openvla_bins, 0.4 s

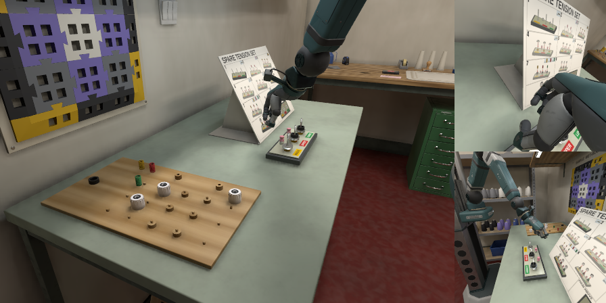R 112 -79 840, -30 87 39, -5 -42 91, 19, tips 17 23 106, 17 71 108, 7 44 74. Base. Camera 375, 0 -91 -42

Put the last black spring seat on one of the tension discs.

57 143 100 128 97 112 51 128 128 128 128 128 128 128 128 128 128 128 128
